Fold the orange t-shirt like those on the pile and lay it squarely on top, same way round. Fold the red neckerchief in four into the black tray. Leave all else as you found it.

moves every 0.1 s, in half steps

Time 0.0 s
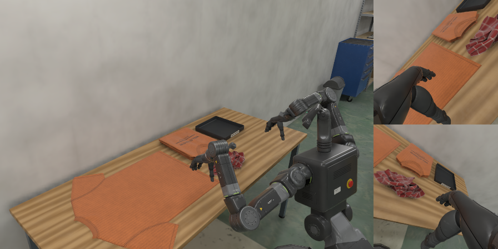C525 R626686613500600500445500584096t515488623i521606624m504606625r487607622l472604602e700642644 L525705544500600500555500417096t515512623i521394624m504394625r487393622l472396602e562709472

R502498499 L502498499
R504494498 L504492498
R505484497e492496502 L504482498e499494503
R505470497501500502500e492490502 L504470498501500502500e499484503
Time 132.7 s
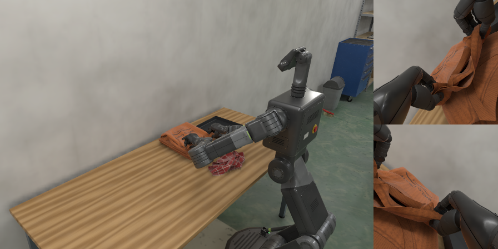C525 R542727684458581541437441551001t514534624i522550626m503549627r487548622l472549609e657706661 L507726648458581540525553419000t522463623i521445627m505452626r488453622l472413610e520675535

L503498500
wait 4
R504500496 L504500496
R507504493 L507504493
R512508489499500499500 L510508491497500500500e499498499
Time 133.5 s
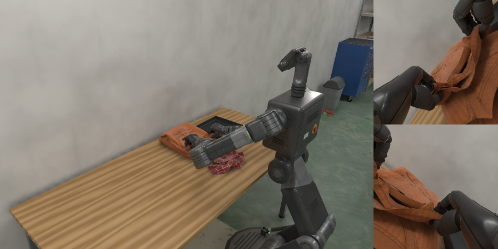C525 R542728683458581540437442551001t514534624i522550626m503549627r487548622l472549609e657706660 L508727648458581540525553419000t522463623i521445627m505452626r488453622l472413610e520676535

R515510486 L515510489e499498499
R516514488 L516512488499500499500
R516516488499500499500 L516516485
R516516488497500497500 L515514486499500499500
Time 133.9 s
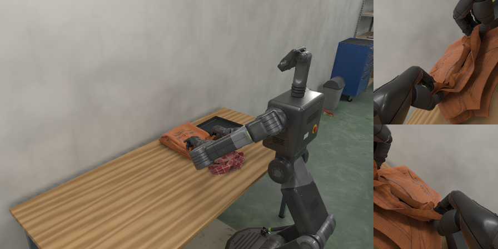C525 R545731681458582540436443552001t514533624i522550626m503549626r487547622l472549609e659707659 L511730645458582540526552419000t522463624i521445627m505452626r488453622l472413610e520676534

R515514486 L515514486
R515512489 L515514489497500497500
R512510492499500499500 L512514492
hold
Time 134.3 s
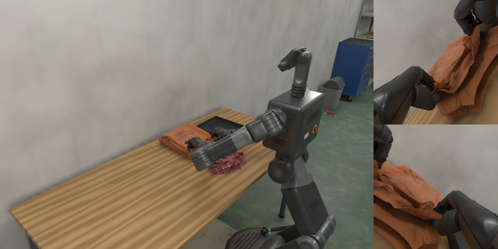C525 R547732679459582539436443552001t514534624i522550625m503550627r487548622l472549609e661708658 L512731644459582539526552419000t522463624i521445627m505452626r488453622l472413610e521677533

L507510496496502498500
hold
hold
R501500499t506539481i497478489 L506502497499500499500t499466482m500512493
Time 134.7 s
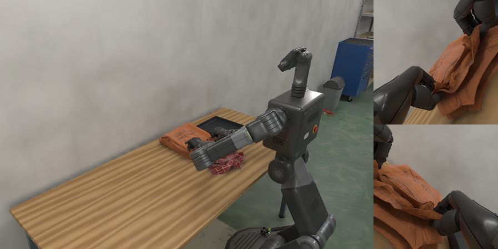C525 R547732679459582539436443552001t514534624i522550625m503550627r487548622l472549609e661708658 L512731644459582539526552418000t522463624i521445627m505452626r488453622l472413610e521677533

R501492499t504529488i498488495m501495496r500506501l499506501 L503496497t497476489i499516493m499503496r499493501l500502500
R503490500t502505498i499508500m501512500r499514501l498518501 L503494497t494499498i500496498m499486499r498483501l501510501
R503490500499500499500t501487500i500520500m501521499r499521501l500525500 L501494499496500498500t493516501i500484500m500473502r498478501l501510500
R503492500495500494500t501483500i499523499m501519499r500521500l501519499 L504496499493500495500t493520501i499483499m500478500r499481501l500504499
